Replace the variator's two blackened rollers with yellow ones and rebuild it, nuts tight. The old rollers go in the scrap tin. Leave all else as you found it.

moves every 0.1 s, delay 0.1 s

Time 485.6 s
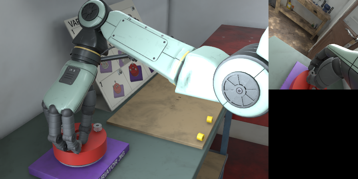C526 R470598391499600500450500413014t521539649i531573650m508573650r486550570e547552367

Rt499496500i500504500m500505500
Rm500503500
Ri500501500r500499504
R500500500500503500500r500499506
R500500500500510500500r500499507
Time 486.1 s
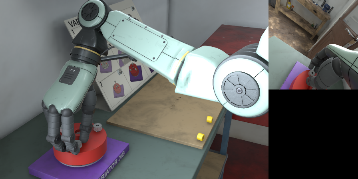C526 R470598391500600500449500414022t520536649i531576650m508577650r486549572e547552367

R501500500500521500500r500500505
R501500499500533500500r500500503
R501500498500540500500t500501500r500500502
R501500498500542500500
R500500499500540501500
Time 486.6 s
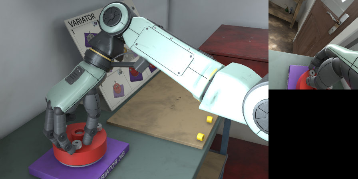C526 R470598391501600500412500453021t520536649i531576650m508577650r486549579e557559359

R500500499501538501500
R500500499501536500500t499502500
R500500499501534500500t499505500i500496500m500496500
R500500499501533500500t500506500i500495500m500495500
R499501498501532500500t500506500i500495500m500495500
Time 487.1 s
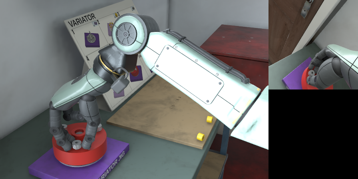C526 R470598391500600500402501522016t519539649i531574650m508575650r486548579e569565346

R499500499501526501500t500501499m500495500
R500500499501517501500t501505498m500499499
R500501500500503500500t502513496i499496499m500496498r500500498
R500500500500489499500t503519494i498493497m500493496r500500496
R500500500500478500500t503519494i498492497
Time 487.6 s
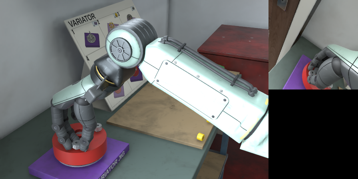C526 R470598390500600500412500548011t519542649i531571650m508572650r486549578e572565342

R499500501500471500500t502519493m500492496r500500496
R499499501500468500500i499491497r500500497
R499500501500467500500r500500497
R499500501500466500500t502519494r500501497
R499499501499463500500
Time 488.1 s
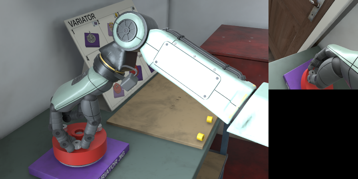C526 R470598391500600501400500493009t520542648i531571650m508571649r486549573e568564348

R499499501499461500500i498492497r500501497
R499500500500460500500
R499500500500458499500r500501497
R499499500499461499500t501512496i499495498m500496498r500500499
R499499500499472499500t500502500i500499500m500499500r500500501
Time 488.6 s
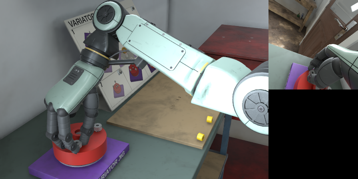C526 R470598391499600501432500426009t520543649i531571650m508571649r486550569e554557362

R499499499499487499500t500499500i501500500m500501500
R500499499500504499500i500501500
R500500499500519500500t499500500m500501500
R501501499500533500500t499500500i499501500m500501500
R501500499500540500500t500497499i500504500m500504500
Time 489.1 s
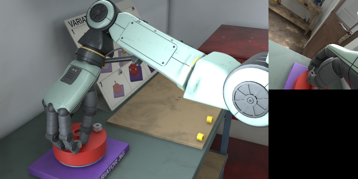C526 R470598391500600500431500428014t520540649i532573650m508573649r486550570e551554364

R501500499500541500500
R500500498500541500500i500502500
R500501499501539500500t500498500r500499504
R500501499501536500500i499500500r500498510
R500500499501534501500t500503500i499497500m500497500
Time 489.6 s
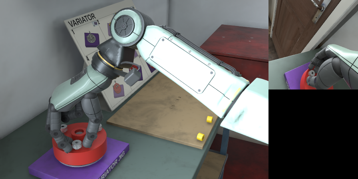C526 R470598391501600499400501496020t520537648i531576650m508576649r486549572e566563350

R500500499501533501500t500504500i499495500m500496500
R500500499501531500500
R500500499501526500500t500503500i500495500m500496500
R500500499501518500500t500499500i501500500m500496500
R500501500500503500500t500504499i500498499m500498499r500500499
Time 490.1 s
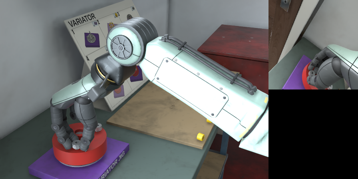C526 R470598390500600500413500550013t519540649i531571650m508573650r486548580e572565342

R500501500500488500500t501511497i499495498m500496498r500500497
R501500500500478499500t501514496i499494498m500495497r500500496
R501500501500472500500t501515496i499493498m499494498
R500500501500468500500t501515495i498492497m499493497r500500496
R500500501500466500500t501516495m499492497
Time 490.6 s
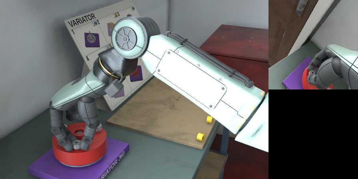C526 R470598391500600500402500519010t520542648i531571650m508572649r486548576e571565344

R500500502500465500500t501517494i498491497m500491496r500500497
R499500502499464500500r500501497
R499500502499462500500
R499500501500460500500t499517494m500492497r500501497
R499500501500457499500
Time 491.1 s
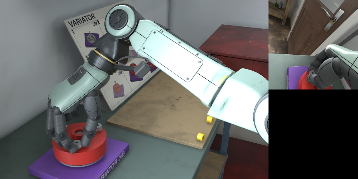C526 R470598391499600500413500451009t521542648i531570649m508571649r486549571e561561356

R499500501499461499500t499510497i499495498m500495498
R498500501499472499500t500502500i500499500m500499500r500500501
R499499501500487500500t500499500i500501500m500501500
R500500500500504500500
R500500500500519499500t499500500i500501500m500501500
